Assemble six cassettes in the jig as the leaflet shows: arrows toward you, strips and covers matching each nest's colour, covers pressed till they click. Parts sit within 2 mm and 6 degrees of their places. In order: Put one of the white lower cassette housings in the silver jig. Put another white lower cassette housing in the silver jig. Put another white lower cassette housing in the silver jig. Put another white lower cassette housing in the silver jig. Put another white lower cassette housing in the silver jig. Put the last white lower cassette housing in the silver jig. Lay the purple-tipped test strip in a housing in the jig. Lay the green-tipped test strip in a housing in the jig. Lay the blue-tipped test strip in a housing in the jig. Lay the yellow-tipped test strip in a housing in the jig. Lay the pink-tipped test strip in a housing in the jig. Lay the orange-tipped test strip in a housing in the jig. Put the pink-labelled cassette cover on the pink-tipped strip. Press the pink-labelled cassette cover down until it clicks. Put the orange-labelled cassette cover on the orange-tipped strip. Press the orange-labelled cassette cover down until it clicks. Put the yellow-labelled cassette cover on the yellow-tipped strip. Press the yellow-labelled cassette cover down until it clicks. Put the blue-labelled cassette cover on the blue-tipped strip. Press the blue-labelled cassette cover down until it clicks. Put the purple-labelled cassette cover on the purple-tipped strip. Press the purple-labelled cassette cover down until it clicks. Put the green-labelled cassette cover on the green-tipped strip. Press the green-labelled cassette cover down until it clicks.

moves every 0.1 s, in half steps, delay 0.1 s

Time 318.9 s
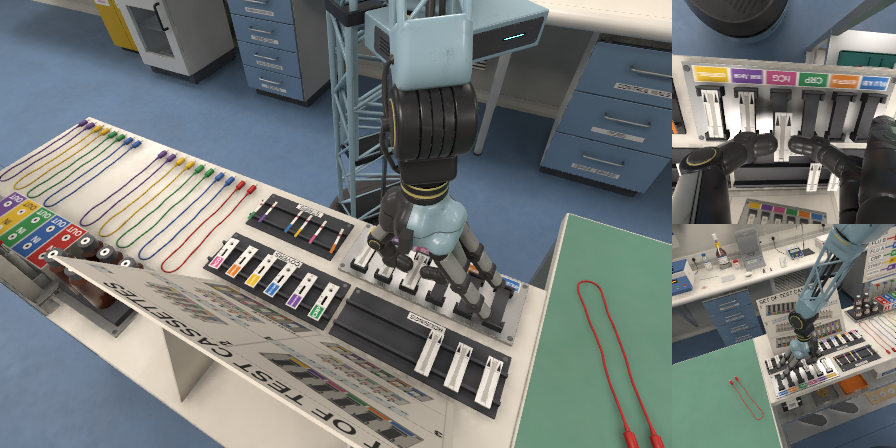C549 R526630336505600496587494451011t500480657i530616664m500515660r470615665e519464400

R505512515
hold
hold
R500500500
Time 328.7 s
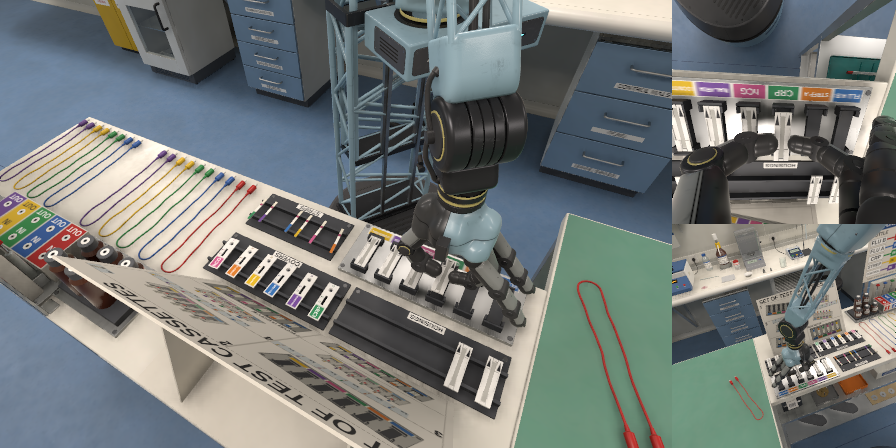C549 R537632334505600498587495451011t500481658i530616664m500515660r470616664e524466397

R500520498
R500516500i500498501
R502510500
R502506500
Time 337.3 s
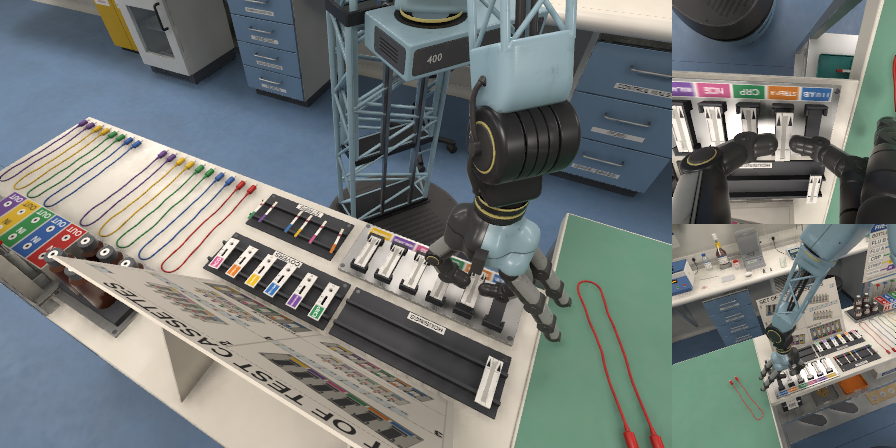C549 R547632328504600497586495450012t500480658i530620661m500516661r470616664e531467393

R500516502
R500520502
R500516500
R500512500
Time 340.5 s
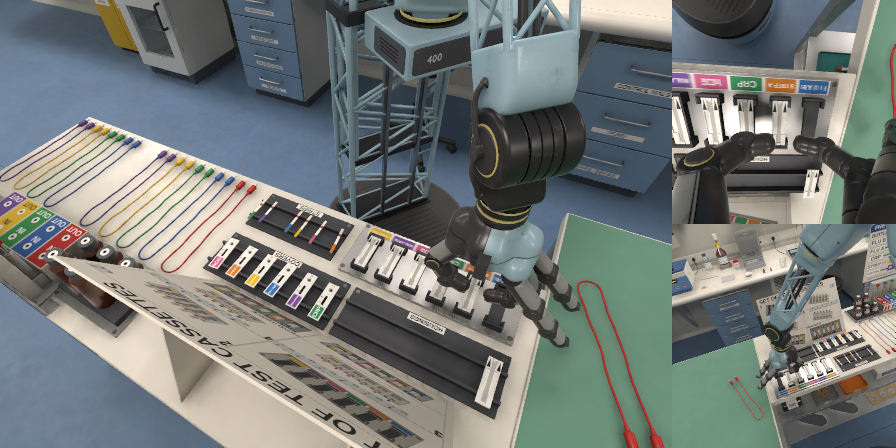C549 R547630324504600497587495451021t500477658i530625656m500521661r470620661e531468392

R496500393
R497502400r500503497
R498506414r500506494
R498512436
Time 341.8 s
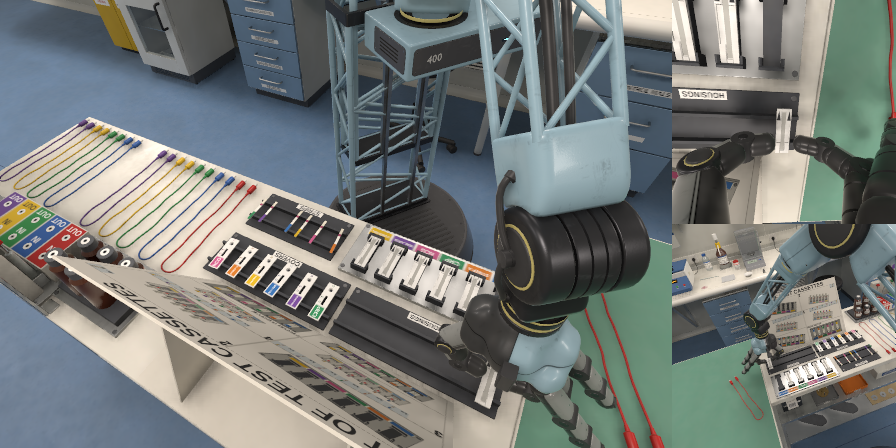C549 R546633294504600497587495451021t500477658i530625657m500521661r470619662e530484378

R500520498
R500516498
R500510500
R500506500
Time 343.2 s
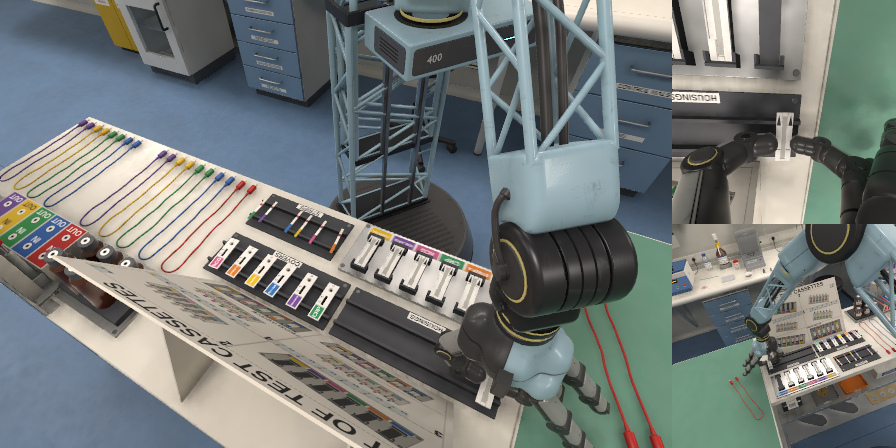C549 R546637293504600497587495450013t500481658i530625657m500517660r470619662e530486376

Rt500499499i500497502m500498499r500504497
Ri500496503r500502498
Rt500501499i500494505m500497499r500501499
Ri500495504m500498499
Ri500495504r500496503
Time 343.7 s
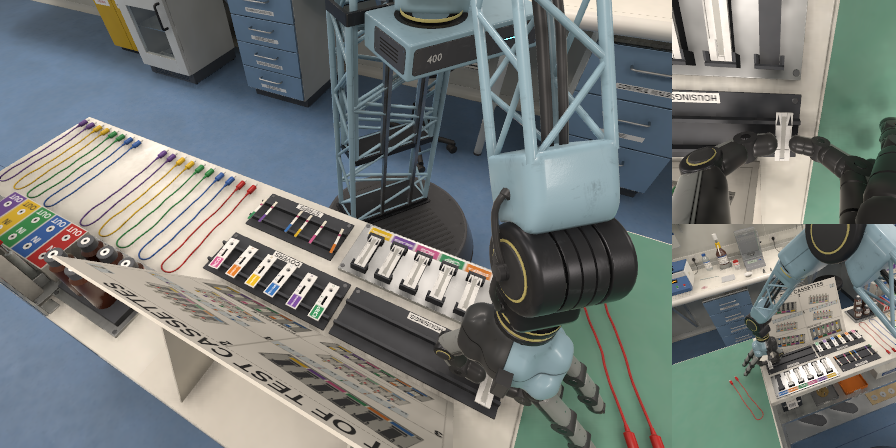C549 R546637293504600497587495450013t500480658i530621660m500516660r470620661e530486376

hold
Rr500496503
hold
hold
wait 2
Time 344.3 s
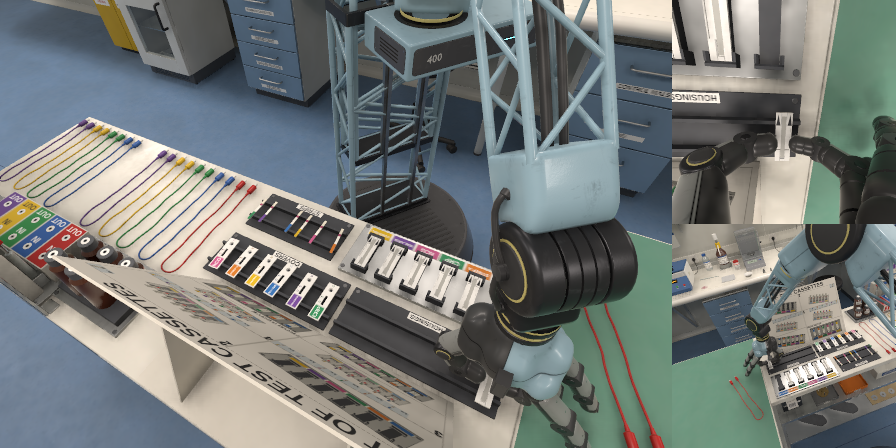C549 R546637293504600497587495450013t500480658i530616664m500516660r470616664e530486376

R500494500
R502484502
R504470509
R508460522
R519466549
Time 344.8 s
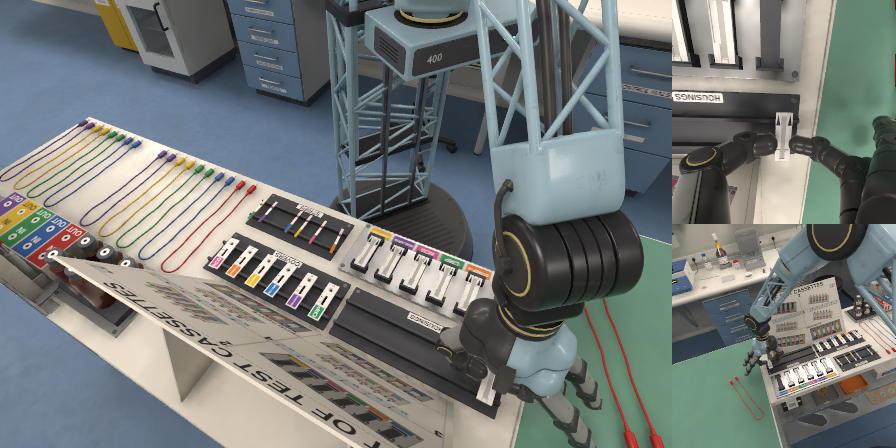C549 R546634294504600497587495450013t500480658i530616664m500516660r470616664e530484377

R530480575
R537492591
R535496590
R531502579
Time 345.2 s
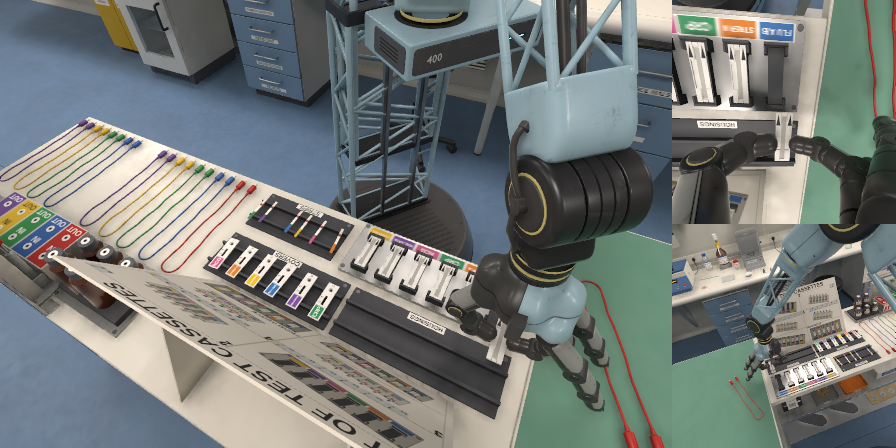C549 R552629307504600497587495450013t500480658i530616664m500516660r470616664e533474385

R526506564
R516512542
R508512524
R504510509
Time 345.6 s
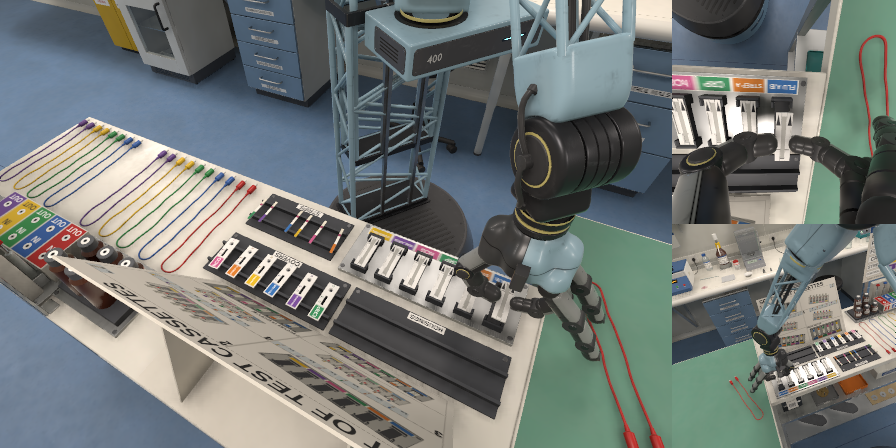C549 R557630321504600497586495450013t500480658i530616664m500516660r470616664e537469390

hold
hold
hold
hold
R500508500500498500500
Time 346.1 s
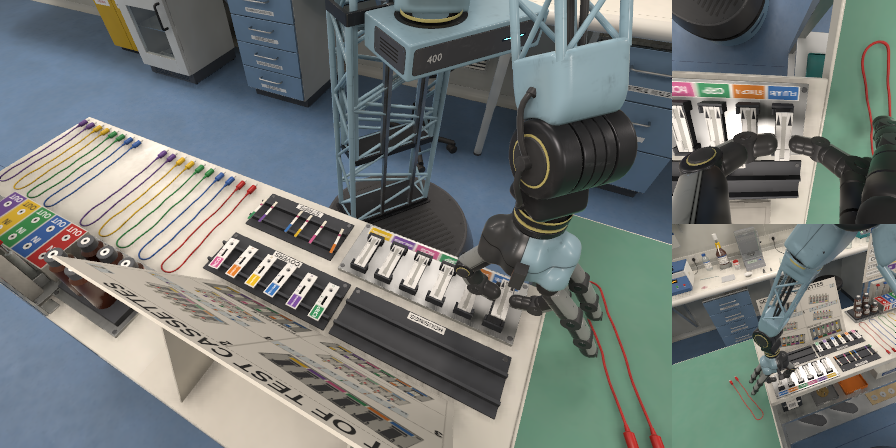C549 R557632322504600497586495450013t500480658i530616664m500516660r470616664e537469390

R498516500
R498520500
R500516500
R500512502
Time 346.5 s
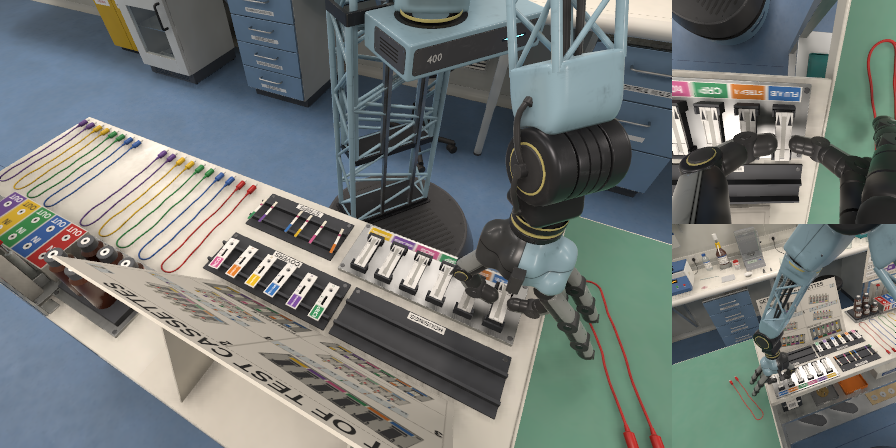C549 R557634322504600498587495451013t500480658i530616664m500516660r470616664e537471388

R500508502
hold
R500502500
hold
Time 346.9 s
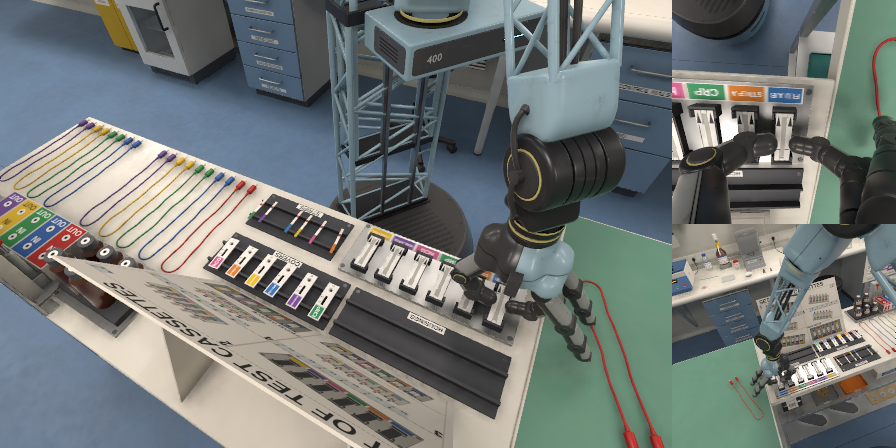C549 R557636322504600497587495451012t500480658i530616664m500516660r470616664e537472387

hold
hold
Rt500501500m500499500
Rt500499500m500499500
Rm500501500
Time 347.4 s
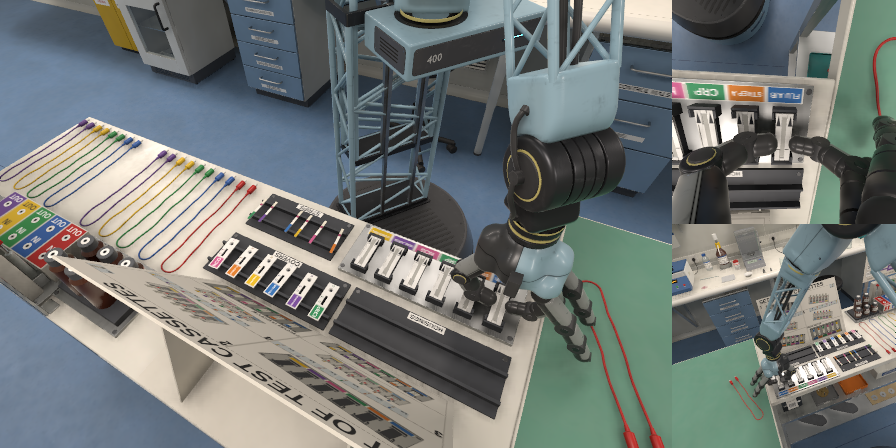C549 R557636322504600497587495451012t500480658i530616664m500516660r470616664e537472387

hold
Rt500498500i500502499m500504500r500502499
Rt500498500i500505496m500504500r500505496
Rt500498500i500506495r500506495
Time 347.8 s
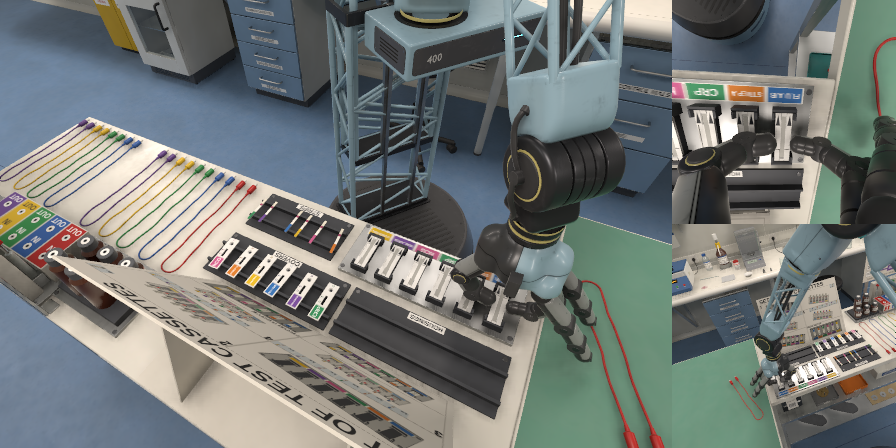C549 R557636322504600497587495451016t500479658i530618663m500518660r470618663e537472387

Ri500505495m500502500r500504496
Ri500504497
Rr500505496
Ri500501499r500503497
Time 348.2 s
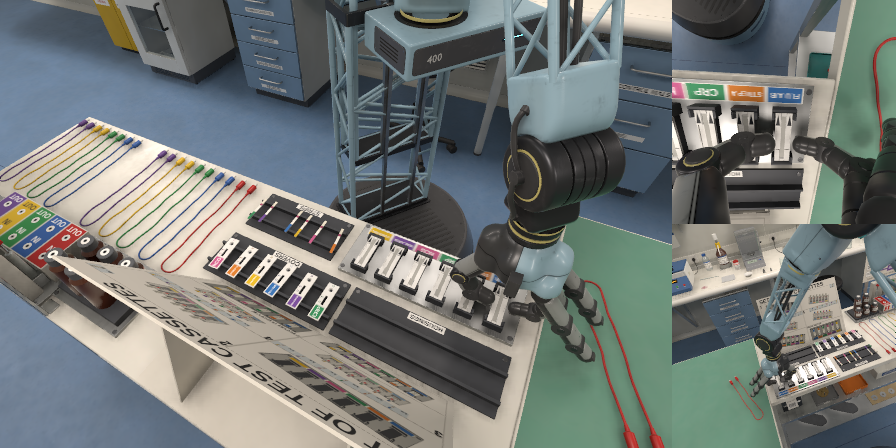C549 R557636322504600497587495451020t500477657i530624657m500521660r470619662e537472387

Rr500503497
Ri500501499r500505496
R500496500t500504500i500503497m500497500
R500490500t500505500m500495500
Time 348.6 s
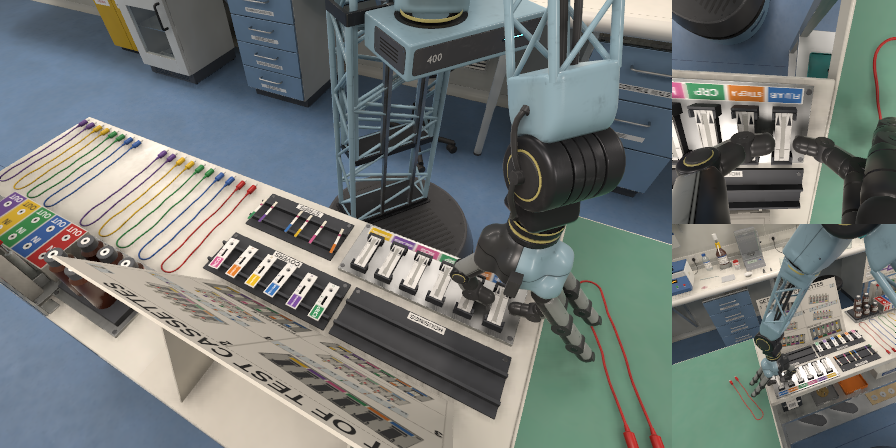C549 R557636322504600497587495451020t500477658i530621660m500521660r470620661e537472387

R493478505
R479466512t500504500m500496500
R455466524t500499500i500503497m500498499r500501499
R426478537t500499500i500501499r500499501
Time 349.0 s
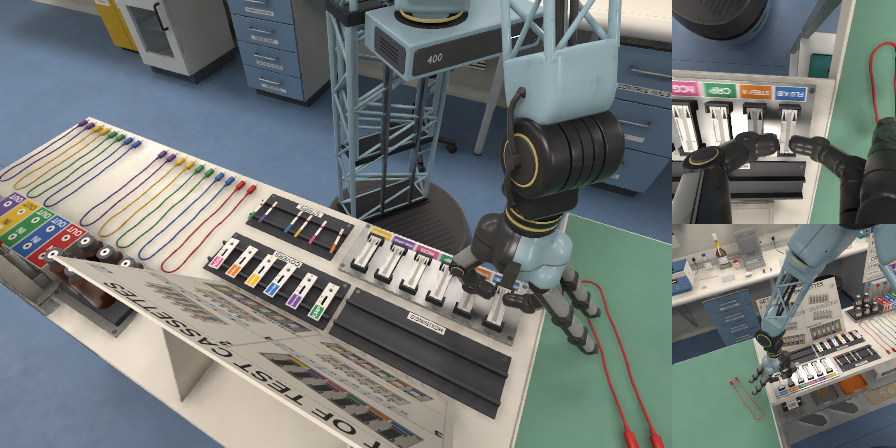C549 R554631324504600497587495451010t500482658i530621660m500515660r470623659e536469390

R407494549t500501500i500504496m500499500r500502498
R400500552t500501500i500504497m500499500r500502498
R400500554i500502498r500500499
R398498554i500504496m500500501r500503497
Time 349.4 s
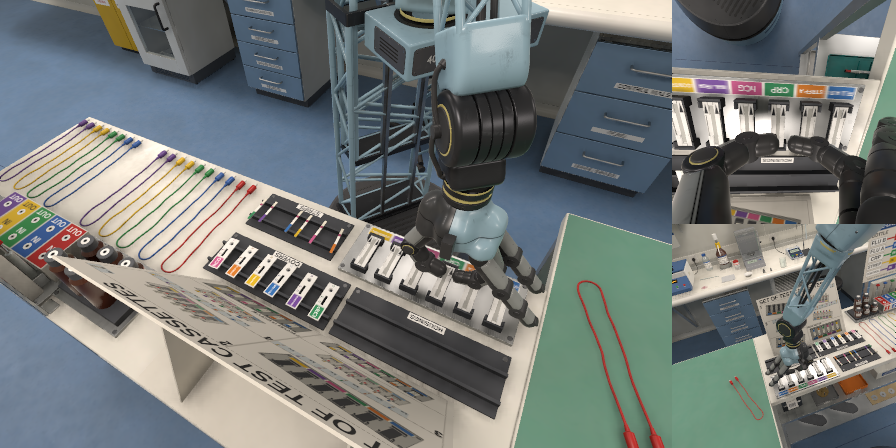C549 R536630334504600497587495451009t500482658i530622660m500514659r470621660e526464398

R398500554500500498500t500501500i500501499m500499500r500502498
R398500552i500503498m500500501r500505495
R398500552r500503497
R400500552t500501500r500503497
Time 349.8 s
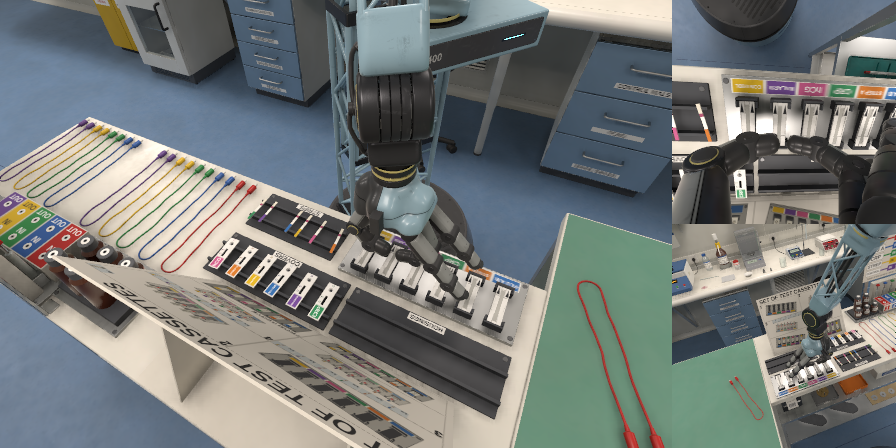C549 R515630345506600497587493451008t500483658i530625657m500514660r470619662e513462406

R400500554r500503497
R398500554i500502498r500506494
R398500554i500502498
R400500554500500500500
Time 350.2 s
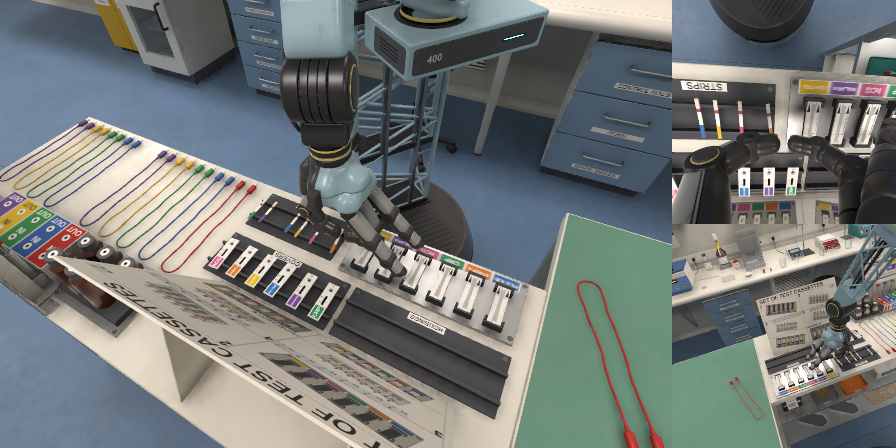C549 R494629356506600497587493451008t500483658i530623658m500514660r470618663e501461415

R400500552
R400500552i500503497
R400500554
R400500554
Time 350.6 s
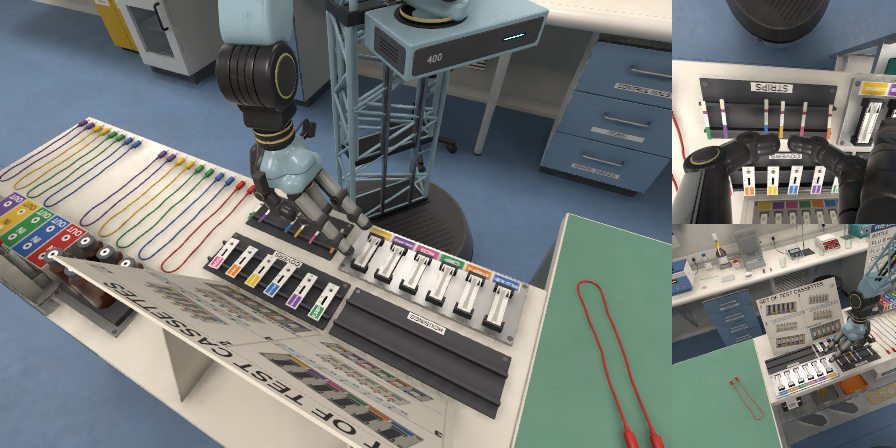C549 R473630367506600497587493451008t500483658i530623659m500514660r470619662e489462425

R405502549
R418506543
R439512533
R464518519
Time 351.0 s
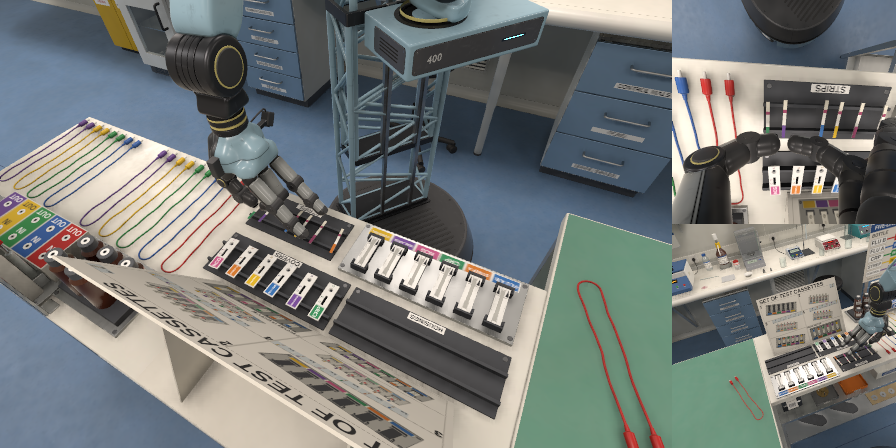C549 R455630377507600497587493451008t500483658i530623659m500514660r470619662e480464434

R482516507
R496508501
hold
hold
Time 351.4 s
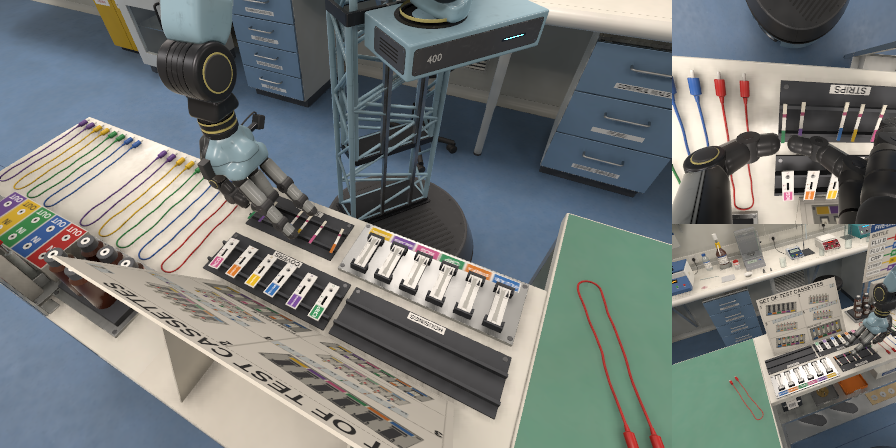C549 R452633378506600497587493451008t500483658i530623659m500514660r470619662e476466435

R500500500
hold
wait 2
R500510500
R500518500500502500500
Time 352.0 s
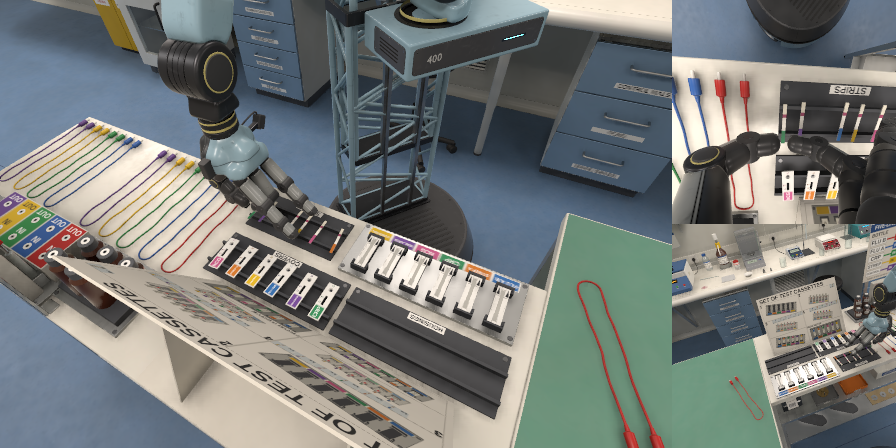C549 R452633378506600497587493451008t500483658i530623659m500514660r470619662e476466434

R500520500
R500514500
R502510500
R502508500
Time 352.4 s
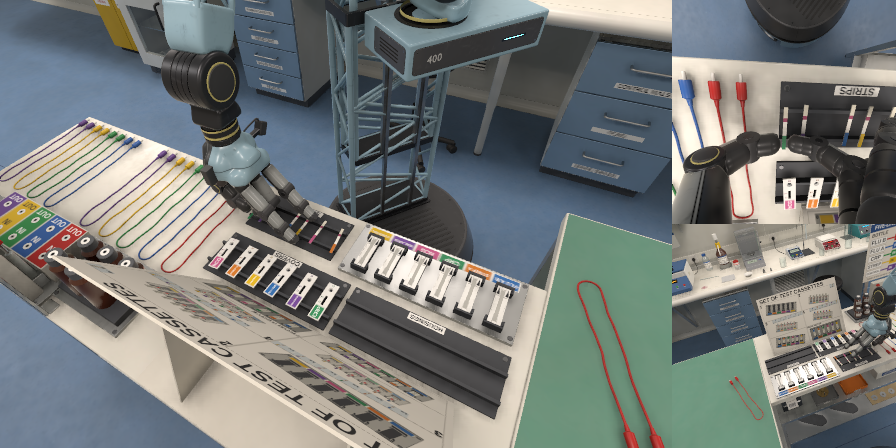C549 R452637378506600497587493450008t500483658i530623659m500514660r470619662e475468433

hold
R500502500
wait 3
Rt500503500i500502498m500497500
Rt500505500m500495500
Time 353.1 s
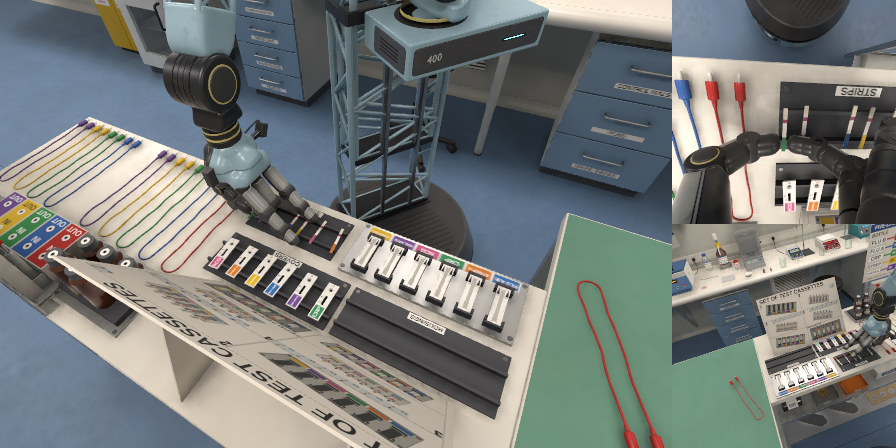C549 R452637378506600497587493450007t500483658i530622659m500514660r470619662e474469432

hold
Rt500499500m500496501
Rt500501499m500499500r500505495
Ri500501499r500504497
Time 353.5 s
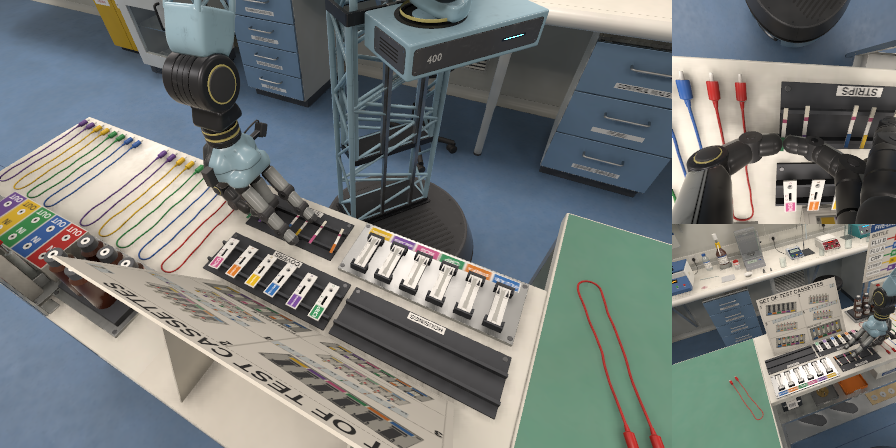C549 R452637378506600497587493450000t500485658i530622660m500508660r470619662e474469432

Rt500503499i500499500r500502498
Ri500499501
Rm500499500r500501499
Ri500502498
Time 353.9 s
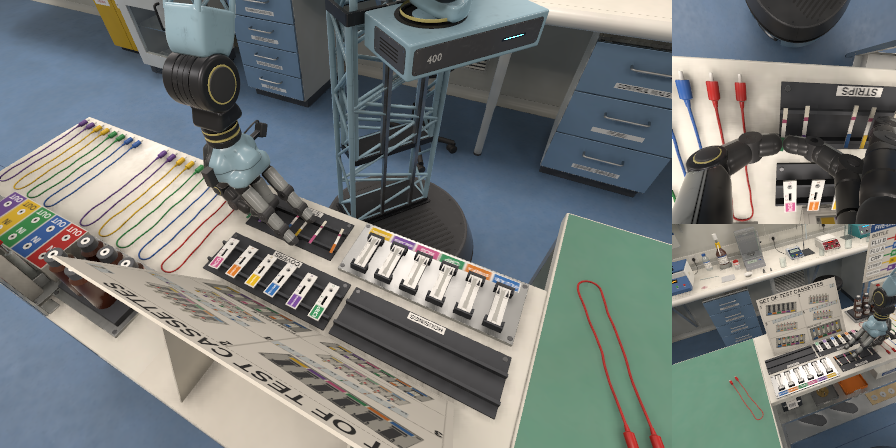C549 R451637378506600497586493450000t500485658i530618663m500509659r470617664e474469432

hold
hold
R502494500i500497502r500503498
R504484499i500496503
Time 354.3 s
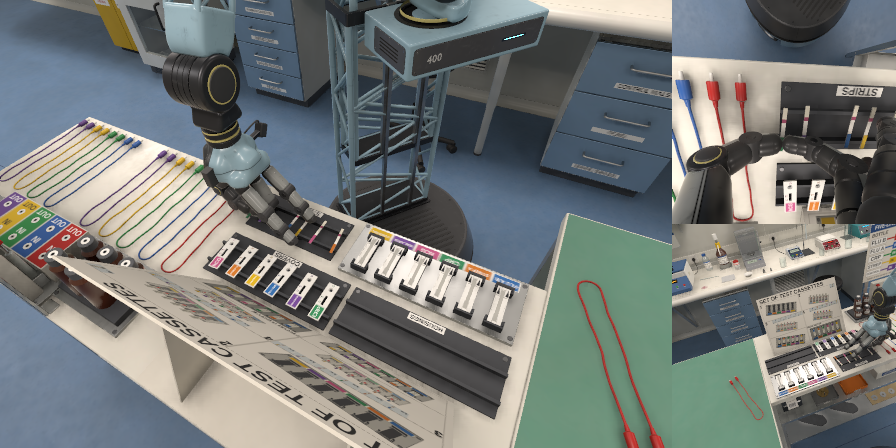C549 R451637378506600497586493450000t500486658i530619662m500508659r470617664e474469432

R511468494
R525456487t500502499
R553464469
R582480455
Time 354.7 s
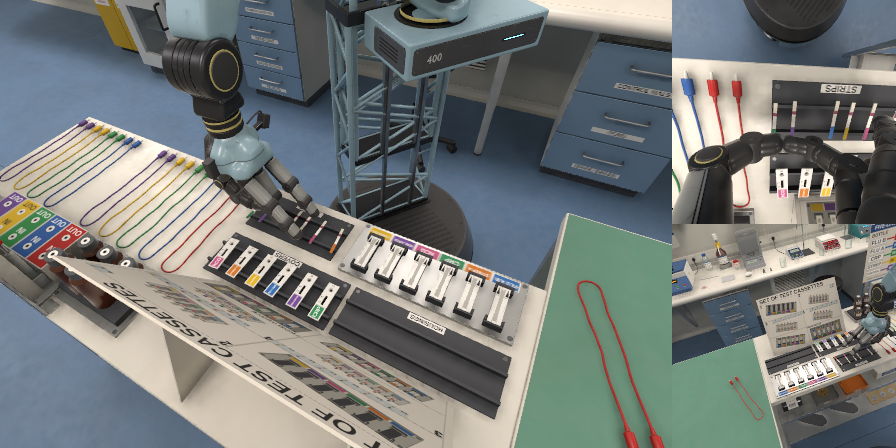C549 R455631376506600497586493450000t500487658i530616664m500508659r470619662e478465434

R600494444
R602498444
R600500446
R600500444
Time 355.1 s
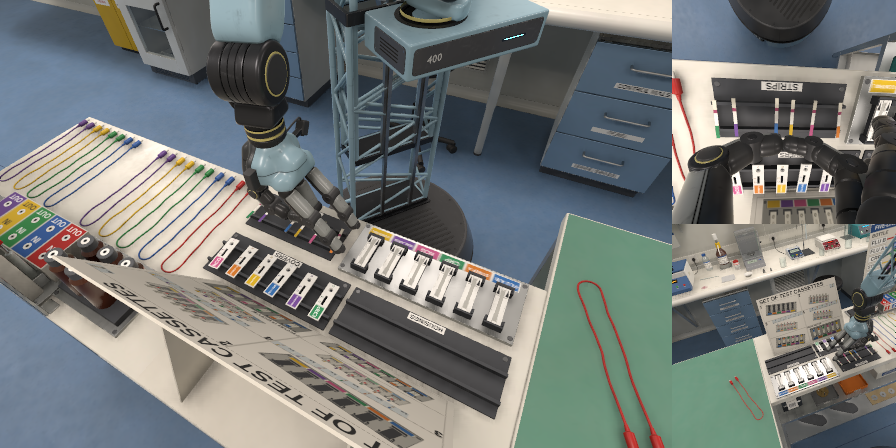C549 R475629365506600497587494450000t500487658i530616664m500508659r470619662e488462426

R600500444
R600500444
R600500444
R600500444
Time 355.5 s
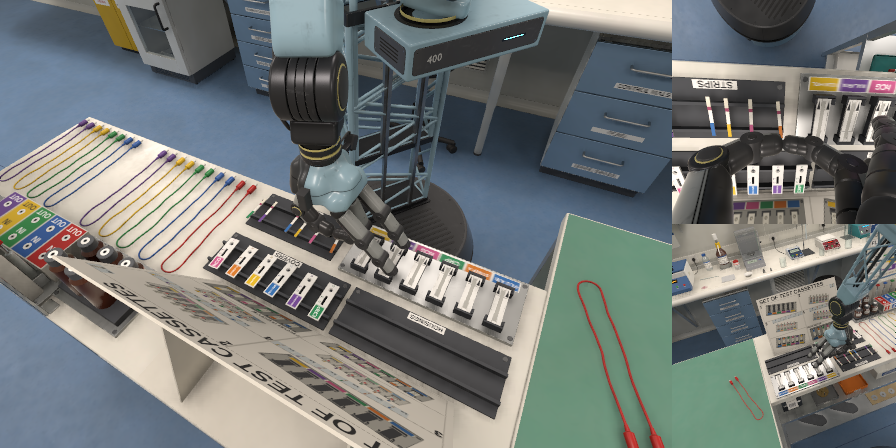C549 R495629354505600497586494450000t500487658i530616664m500508659r470619662e499461416

R602498446
R602498446
R600500446
R598502446
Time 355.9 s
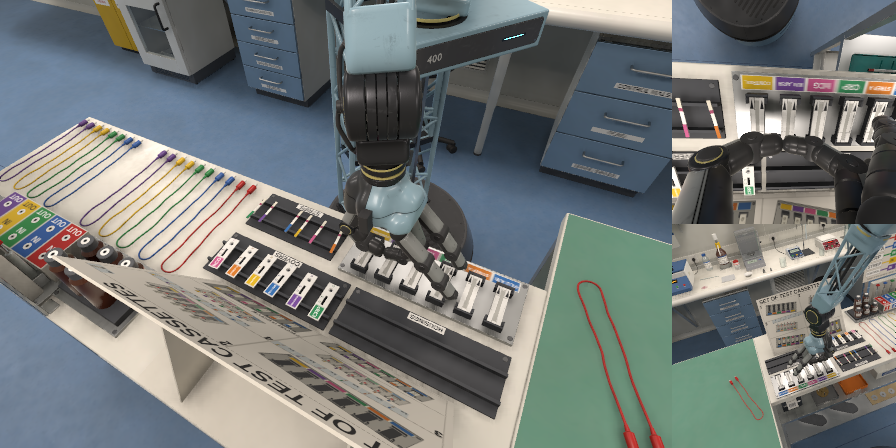C549 R516629342505600497586494450000t500487658i530616664m500508659r470619662e511462407

R589502452
R575504458
R552510471
R530514483r500499500
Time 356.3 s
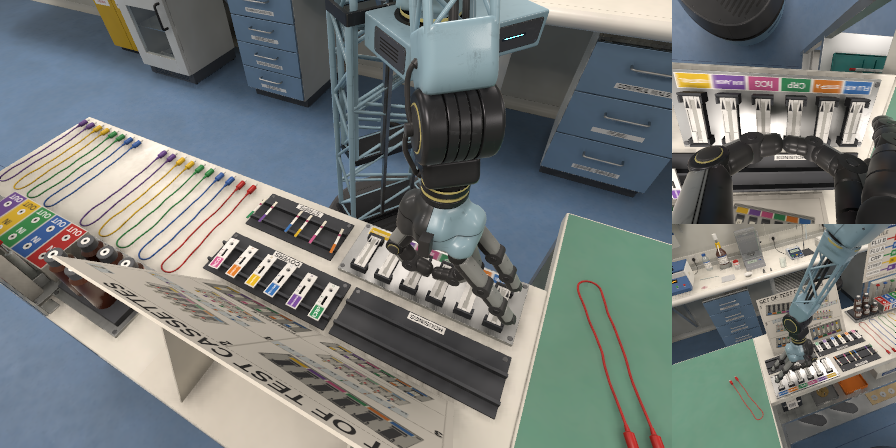C549 R533630333505600497586494450000t500487658i530616664m500508659r470619662e522464399

R511510494
Rr500498501
Rr500497502
Rr500498502
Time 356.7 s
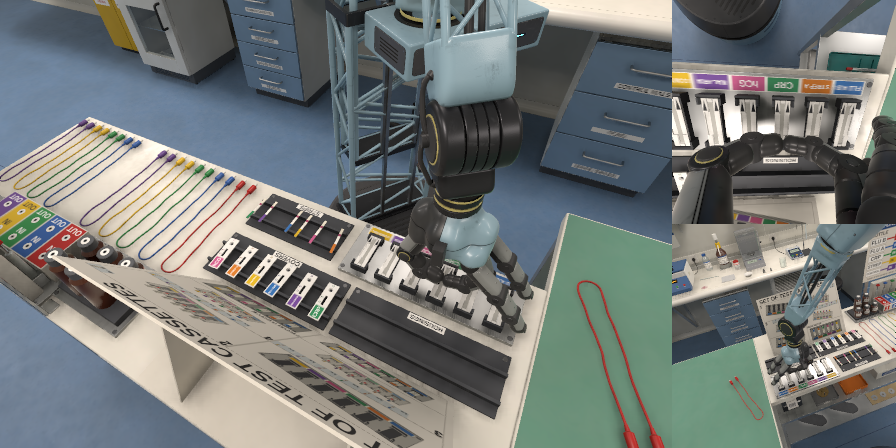C549 R536632331505600497587494450000t500487658i530616664m500508659r470617663e524466396

hold
hold
R488492508i500501499
R472486519t500499499i500504497m500502500r500504497
R448486535t500497500i500508494m500505501r500508494
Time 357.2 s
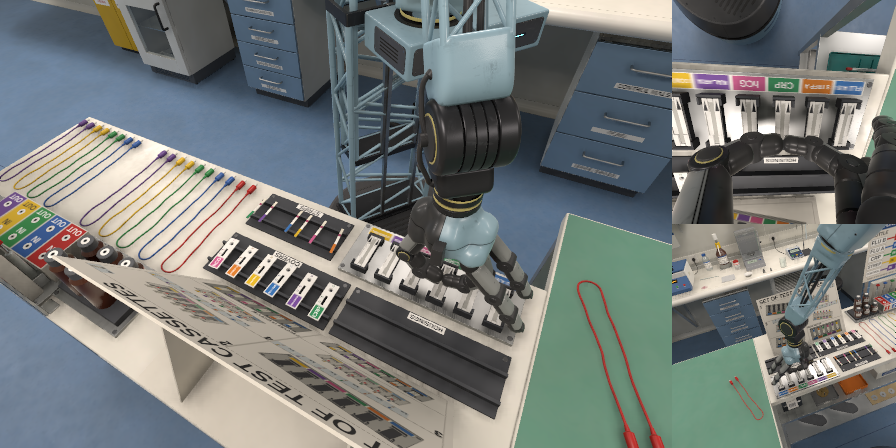C549 R535631332506600497587494450000t500487658i530616664m500508659r470616664e523466397

R430492548i500508493m500506501r500508493
R416498555t500497500i500505496
R411500560m500502500r500503497
R409500562t500499500i500504497r500503497
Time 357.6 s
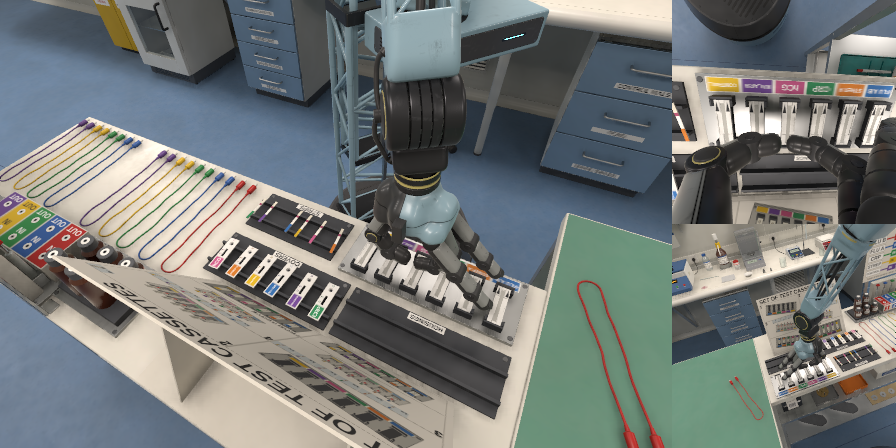C549 R522629341506600497587493450006t500484658i530622659m500514660r470621660e516462404

R409498560502500502500i500502498
R409500562
R409500562
R407500561r500503497
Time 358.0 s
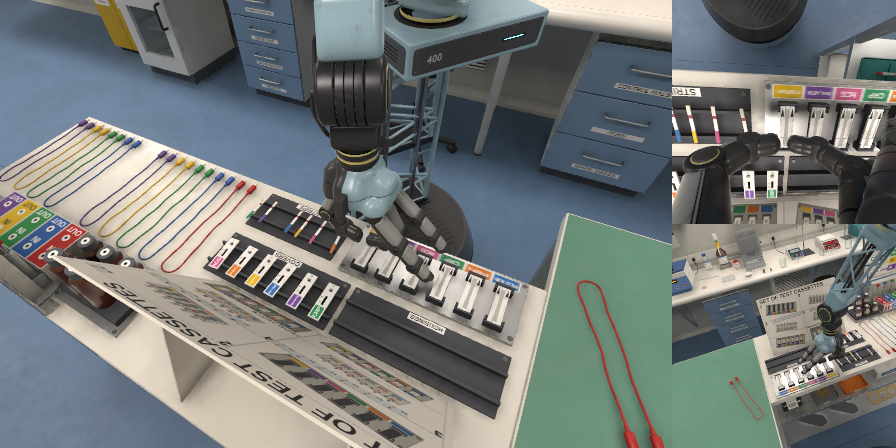C549 R503629353505600497587494450007t500483658i530625657m500514660r470621661e505460413

R407500559502500502500
R411500560
R411500560r500503497
R409500562
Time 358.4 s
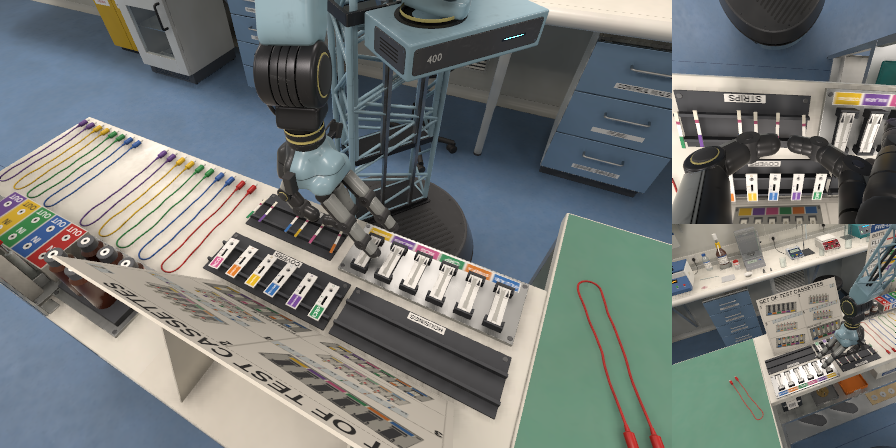C549 R485629366505600497587495451007t500483658i530625657m500514660r470619662e496460422

R411500560r500503497
R423504552r500506494
R437508543
R458516527502500502500
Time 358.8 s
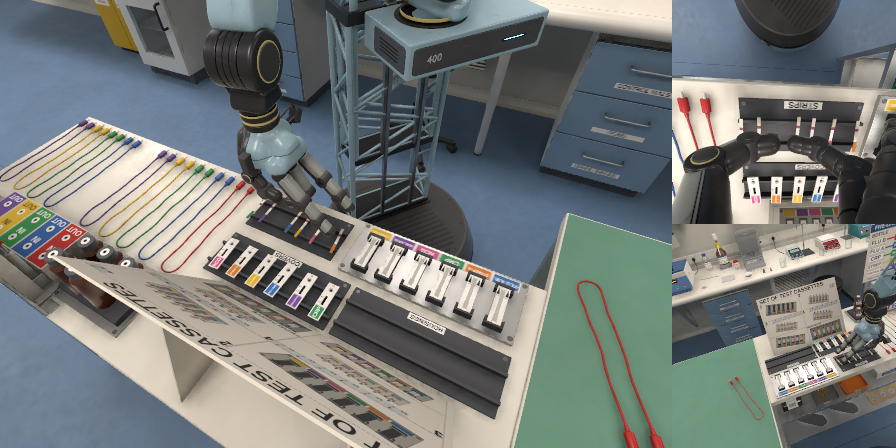C549 R467630378505600497587495451007t500483658i530625657m500514660r470618663e486460432

R477518514
R493514505
hold
hold
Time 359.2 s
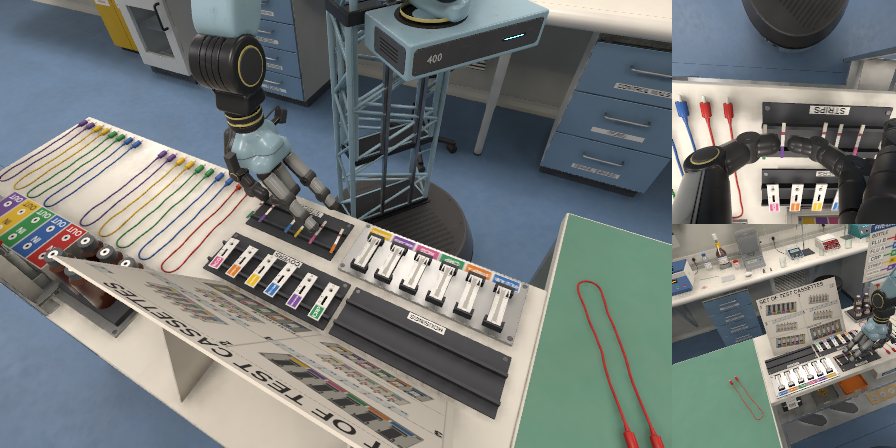C549 R461633382504600498587495451007t500483658i530625657m500514660r470619662e482462433

hold
hold
R500508500
R502516498
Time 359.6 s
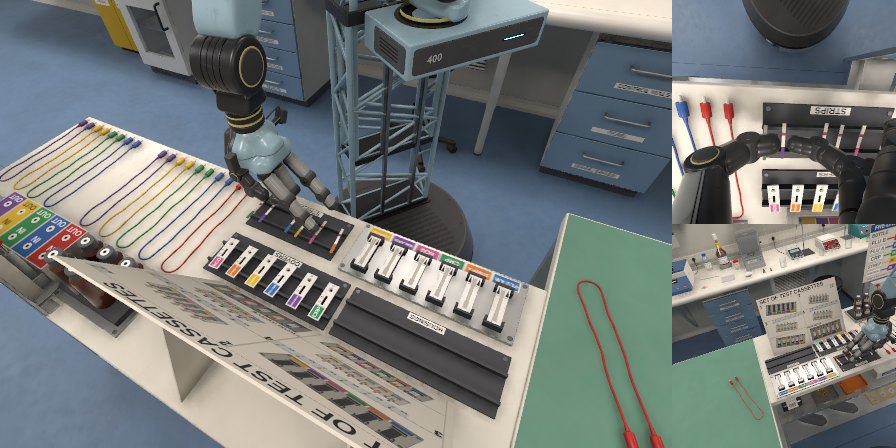C549 R461633382504600498587496451007t500483658i530625657m500514660r470619662e483462432

R502520498
R500516500
R500512500
hold
